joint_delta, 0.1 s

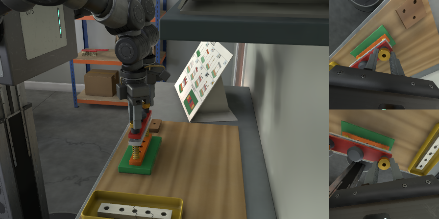R joints 115 16 -124 106 -58 16 -45, 508 -149 167, 0 0 -100, 67 -74 0, 29. L joints 107 -3 -108 94 -70 16 146, 483 -11 165, 0 0 -100, 65 76 0, 29. Torso joints 790. Base. Camera 873 -951 588, -30 87 -40, 94 33 1

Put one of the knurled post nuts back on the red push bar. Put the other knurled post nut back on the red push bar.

R477511534494464490788495 L523493461509547517216495 B500500500
